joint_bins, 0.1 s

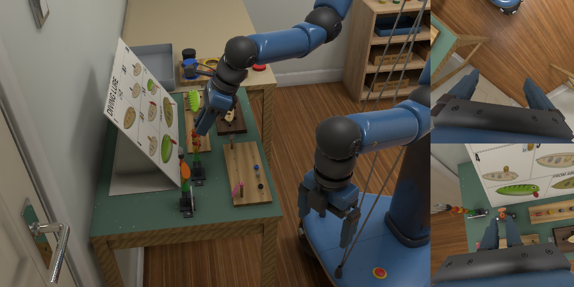R joints -28 28 75 -17 -81 -143, 644 12 165, 46 -8 -88, -17 -99 0, 19. L joints 22 13 97 0 -110 3, 479 376 131, 0 0 -100, -42 91 0, 94. Torso joints 742. Camera 814 897 814, -18 -77 -62, -96 26 -5

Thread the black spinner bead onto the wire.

121 123 129 125 129 136 52 128 128 127 128 128 128 255 128
